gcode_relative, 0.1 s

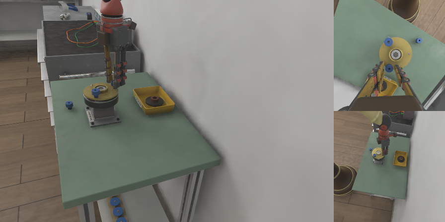R 675 255 141, 0 0 -100, -68 73 0, 33. Camera 662 -508 507, 22 81 -54, 97 -21 9

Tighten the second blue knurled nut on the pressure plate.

G91 G1 X0.8 Y0.3 Z-0.2 A0.2 B-0.1 C11.8 S32.9
